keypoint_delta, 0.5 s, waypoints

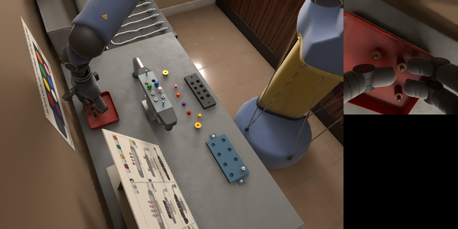R -255 744 465, -6 100 4, -76 -7 65, 11, tips 0 -18 159, 15 16 161, -15 15 159. Base. Camera 769, 5 86 50, 100 -6 0

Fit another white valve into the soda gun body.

R529439488504501498496501503t500500500i500500500m500502501 B500500500
